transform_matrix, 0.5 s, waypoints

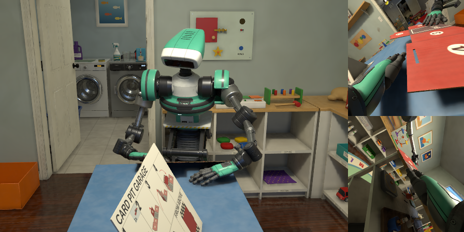R 564 -108 698, 52 44 -74, 3 85 53, 30, tips 55 104 74, 27 144 96, 4 154 102, -17 145 98, -39 120 89. L 693 182 720, 4 -29 -96, -35 89 -28, 30, tips 55 -104 75, 27 -144 97, 4 -153 101, -18 -145 97, -39 -121 88. Camera 1973 233 1366, -95 -16 -26, -16 99 0
right matrix: -0.855 0.032 0.518 0.564 0.296 0.850 0.436 -0.108 -0.426 0.526 -0.736 0.698; gripper: 0.030; thumb: 0.055 0.104 0.074; index: 0.027 0.144 0.096; middle: 0.004 0.154 0.102; ring: -0.017 0.145 0.098; little: -0.039 0.120 0.089
left matrix: -0.936 -0.349 0.041 0.693 -0.345 0.893 -0.289 0.182 0.065 -0.285 -0.956 0.720; gripper: 0.030; thumb: 0.055 -0.104 0.075; index: 0.027 -0.144 0.097; middle: 0.004 -0.153 0.101; ring: -0.018 -0.145 0.097; little: -0.039 -0.121 0.088

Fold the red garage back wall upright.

right matrix: -0.867 0.056 0.494 0.563 0.290 0.864 0.411 -0.109 -0.404 0.500 -0.766 0.693; gripper: 0.015; index: 0.028 0.139 0.102; middle: 0.005 0.148 0.108; little: -0.040 0.123 0.085
left matrix: -0.936 -0.350 0.037 0.696 -0.346 0.894 -0.286 0.150 0.067 -0.280 -0.958 0.717; gripper: 0.029; index: 0.026 -0.144 0.097; middle: 0.004 -0.152 0.104; little: -0.040 -0.123 0.084
